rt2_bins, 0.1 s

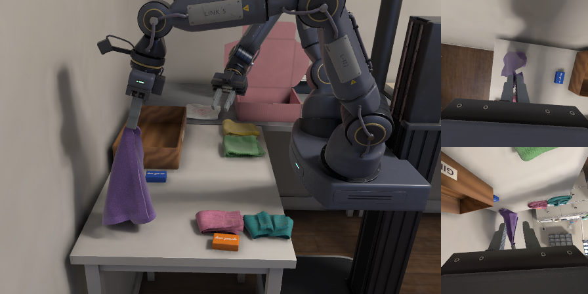R 406 -108 944, 32 78 -53, -93 37 0, 31. L 606 293 1044, 26 4 -96, 5 -100 -2, 4. Base. Camera 440 1113 1371, -3 -91 -42, -100 2 3

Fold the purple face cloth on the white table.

0 127 130 129 131 125 124 183 123 122 136 126 127 134 241 128 128 128
